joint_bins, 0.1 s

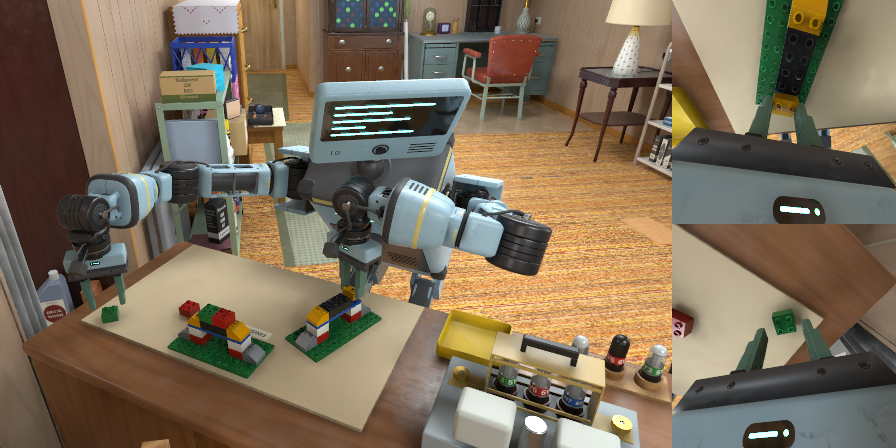R joints 143 39 -93 52 -85 100 -31, 681 -395 56, 0 0 -100, 70 -71 0, 48. L joints 148 27 -83 111 110 -98 67, 451 75 90, 0 0 -100, -34 -94 0, 30. Torso joints 183. Base. Camera 1234 415 682, -80 -39 -46, -44 90 0

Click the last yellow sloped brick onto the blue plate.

128 128 128 128 128 128 128 112 128 128 128 128 128 128 128 0 128 128 128 128
